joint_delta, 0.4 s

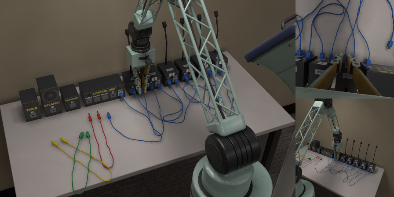R joints 86 41 110 -1 30 4, 82 -717 52, -1 2 -100, 100 1 -1, 14. Torso joints 52. Base. Camera 626 729 1317, -28 -70 -65, -93 37 0

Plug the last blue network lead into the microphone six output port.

R501495518501450499486 B500500500
